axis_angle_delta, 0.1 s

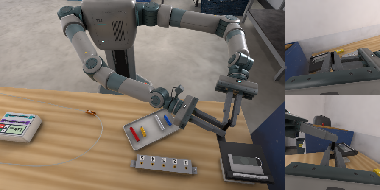R 791 441 102, 56 83 -10, 83 -56 0, 18. L 791 446 154, 87 -43 -23, -44 -90 0, 13. Camera 1063 158 635, -65 1 -76, 5 100 -3

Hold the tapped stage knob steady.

right position: 0.1 0.0 0.1; rotation: -0.39 -0.83 -0.41 0.3; gripper: 0.0
left position: 0.0 0.1 -0.1; rotation: -0.01 0.01 -1.00 7.5; gripper: 0.0
